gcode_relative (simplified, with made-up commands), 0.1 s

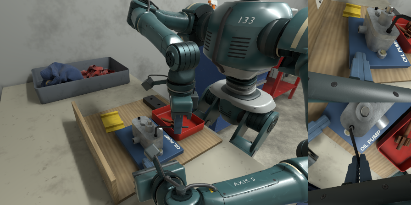R 403 107 113, -3 0 -100, -56 -83 1, 4. L 510 113 42, -18 -88 -44, -98 21 -2, 0. Base. Camera 675 396 432, -47 -72 -51, -84 55 1

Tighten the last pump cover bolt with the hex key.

T1 G91 G1 X0.6 Y0.3 Z0.6 A0.0 B0.0 C0.0 S0.4
T2 G91 G1 X0.0 Y0.0 Z0.0 A0.0 B0.0 C0.0 S0.3
